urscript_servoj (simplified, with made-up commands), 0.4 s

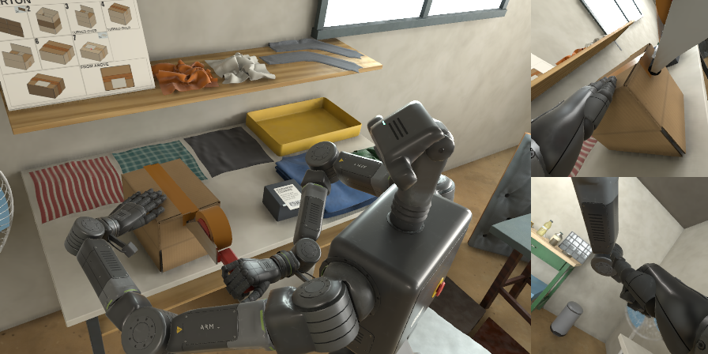R joints 77 12 -117 124 136 48 -71, 252 201 970, 25 76 -60, 14 58 80, 0, tips 67 94 80, 22 41 72, 5 37 69, -12 37 70, -29 51 81. L joints 59 33 -44 57 113 -69 -73, 597 165 934, 12 -46 -88, -23 85 -47, 28, tips 49 -106 74, 27 -145 95, 4 -153 102, -18 -148 94, -40 -124 84. Torso joints 304. Base. Camera -155 684 1805, 47 -65 -60, -76 -64 10
right: servoj([1.3502, 0.2092, -2.0420, 2.1698, 2.3726, 0.8429, -1.2412])
right: rq_move(255)
right: set_thumb([0.067, 0.094, 0.080])
right: set_index([0.022, 0.041, 0.072])
right: set_middle([0.005, 0.037, 0.069])
right: set_ring([-0.012, 0.037, 0.070])
right: set_little([-0.029, 0.051, 0.081])
left: servoj([1.0297, 0.5711, -0.7623, 0.9960, 1.9799, -1.2060, -1.2738])
left: rq_move(179)
left: set_thumb([0.049, -0.106, 0.074])
left: set_index([0.027, -0.145, 0.095])
left: set_middle([0.004, -0.153, 0.102])
left: set_ring([-0.018, -0.148, 0.094])
left: set_little([-0.040, -0.124, 0.084])
set_torso([0.304])
set_base([0.000, 0.000, 0.0000])

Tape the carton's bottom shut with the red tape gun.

right: servoj([1.3447, 0.2173, -2.0364, 2.1648, 2.3712, 0.8243, -1.2617])
right: set_thumb([0.065, 0.096, 0.080])
right: set_index([0.022, 0.041, 0.069])
right: set_middle([0.005, 0.041, 0.063])
right: set_ring([-0.011, 0.039, 0.064])
left: servoj([1.0285, 0.5696, -0.7676, 0.9939, 1.9721, -1.2067, -1.2796])
left: rq_move(182)
left: set_thumb([0.051, -0.104, 0.076])
left: set_middle([0.006, -0.149, 0.106])
left: set_little([-0.040, -0.125, 0.084])
